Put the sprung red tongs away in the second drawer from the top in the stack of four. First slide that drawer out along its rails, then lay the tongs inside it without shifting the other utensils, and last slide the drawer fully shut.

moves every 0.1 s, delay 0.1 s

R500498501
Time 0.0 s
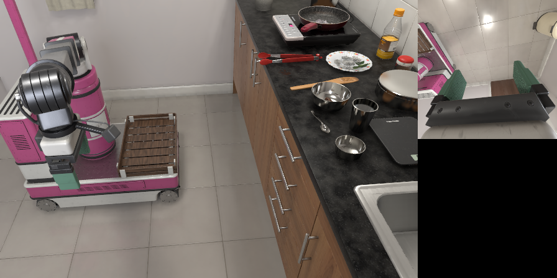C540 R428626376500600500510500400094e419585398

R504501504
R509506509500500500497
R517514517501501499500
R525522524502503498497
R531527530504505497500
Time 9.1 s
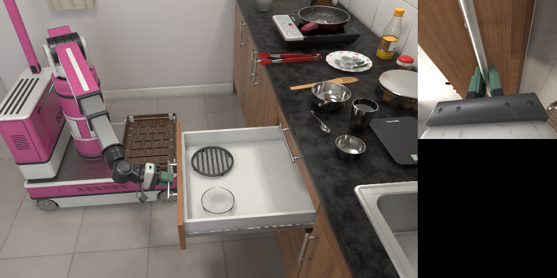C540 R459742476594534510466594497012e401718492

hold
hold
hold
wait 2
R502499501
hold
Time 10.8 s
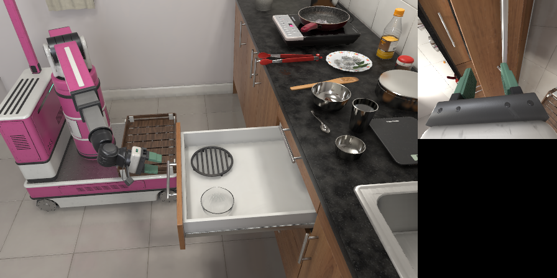C540 R447724484592537511464593494050e390704498

R517458536493490506500
R521461537491489508500
R526465536490488508500
R529467536490487508504
R533470535491487508500
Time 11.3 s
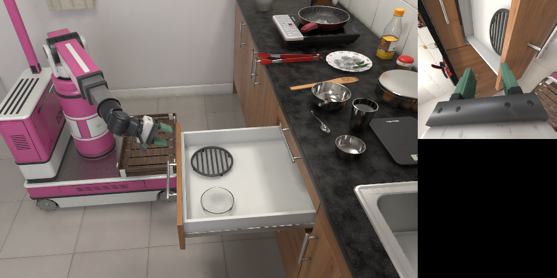C540 R458704502584550521455585473050e401681511

R535472535491487508509
R537476534491488508500
R539478533491488508504
R541479532491487508500
R541479532490487508504
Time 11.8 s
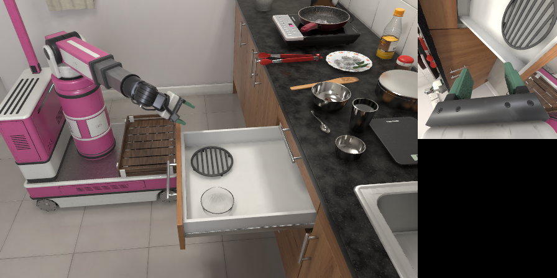C540 R477692519569567528452571449063e423663522

R541480532490488508500
R541480533491488508505
R541480532491487508500
R541480532491487508504
R541480531491488508500
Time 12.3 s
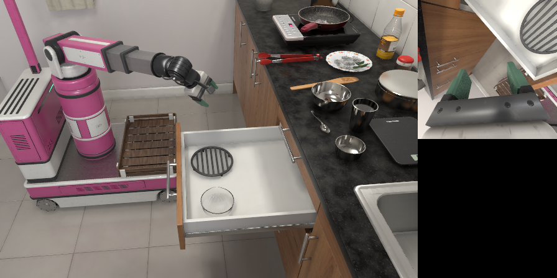C540 R496683534553580529455555430072e450648534

R541480531491488508504
R541480531491487508500
R541479532491487508504
R540479531491488508500
R540480531490488508500
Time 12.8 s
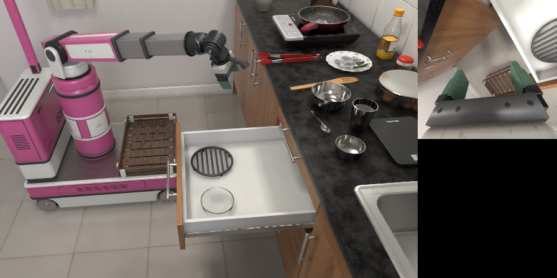C540 R517673549534591525466536413084e479634548

R541480531490488508500
R542481531491488508500
R541483531491488508500
R541484532491487508500
R541486534491488508500
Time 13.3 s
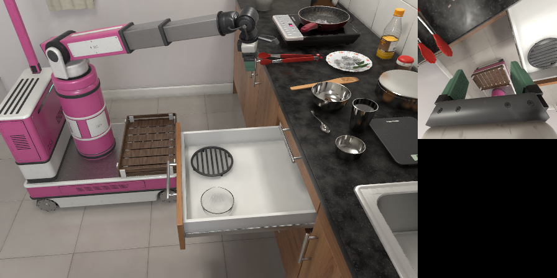C540 R541662567514598512484514402084e508622566

R542488535492489508500
R542491536493491506500
R542494536494493505500
R539498535496495503500
R536501533
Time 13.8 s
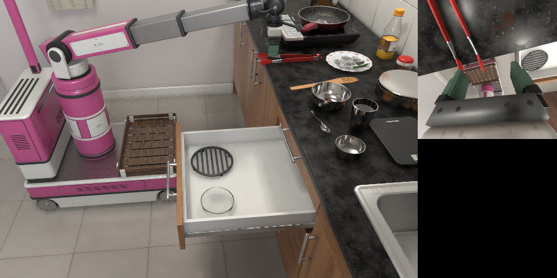C540 R560658583501600501499501400084e536615587

R527502526500499500500
R518503518
R509502510
hold
hold
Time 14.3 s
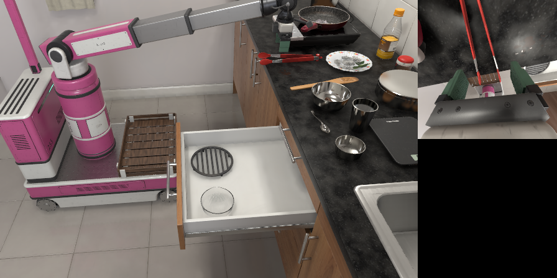C540 R573659595500600500502500400084e549616598

hold
hold
hold
R499499499
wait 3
R501505502
R501511503
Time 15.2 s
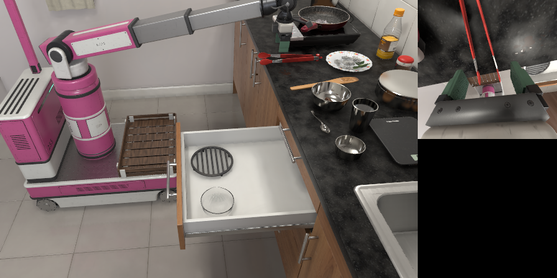C540 R573659594500600500502500400084e549616597

R502521504
R502527504
R502528503
R501525501
R500519500
